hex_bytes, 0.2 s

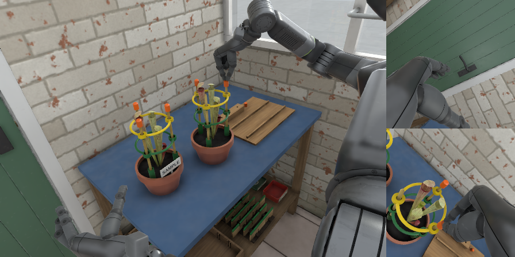R 77 354 810, -1 100 0, -82 -1 57, 0, tips 15 39 124, 17 50 125, 6 43 71, -10 40 63, -21 39 57. L -226 374 324, -32 -8 95, 95 -10 31, 96, tips 15 12 123, 21 -106 124, 4 -106 125, -13 -107 122, -28 -104 102. Base. Camera 679, -5 56 82, 100 9 0

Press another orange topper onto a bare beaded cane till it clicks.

7FC7EA85D800800800FFF80C8417E68107AD7E08008007F08008007F180C80E7EB8058027F0800800800000800800800800800800800800800800800800800800800800800800
